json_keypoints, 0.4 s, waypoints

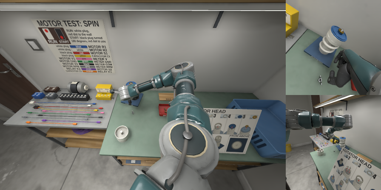R 456 -431 115, 1 -1 -100, 33 -95 1, 16, tips 17 26 106, 17 69 107, 6 44 74, -10 40 66, -21 39 60. Base. Head -55 45. Camera 99 -72 692, 40 -58 -71, -82 -57 0
{"arm": {"points": [455.5, -429.5, 235.0, 450.4, -414.0, 114.8, 462.0, -447.6, 115.2], "thumb": [16.8, 25.7, 106.2], "index": [17.3, 68.9, 107.3], "middle": [5.9, 43.7, 74.1], "ring": [-9.8, 40.4, 66.1], "little": [-21.2, 38.8, 59.8]}, "base": [0.0, 0.0, 0.000], "head": [-0.960, 0.787]}

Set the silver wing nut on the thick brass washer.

{"arm": {"points": [433.3, -403.9, 145.0, 428.8, -387.7, 24.9, 438.4, -422.0, 25.2], "thumb": [16.8, 25.6, 106.3], "index": [17.3, 68.9, 107.2], "middle": [5.7, 43.8, 73.8], "ring": [-9.6, 40.4, 66.6], "little": [-20.6, 38.8, 59.4]}}
